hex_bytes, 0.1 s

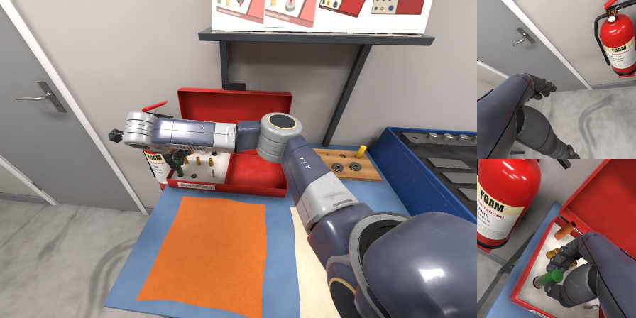R -209 421 438, 0 100 0, 11 0 99, 12, tips 15 31 124, 24 58 126, 6 57 125, -10 43 56, -22 42 51. L -479 172 207, 0 100 0, 41 0 -91, 96, tips 15 12 123, 21 -106 124, 4 -106 125, -13 -107 122, -28 -104 102. Base. Head -24 42. Camera 1349, 0 67 74, 100 0 0

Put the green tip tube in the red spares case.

7FD80581B800800800FF2800800800800800800800800800800800800800800800800800800800800800000800800800800800800800800800800800800800800800800800800800800
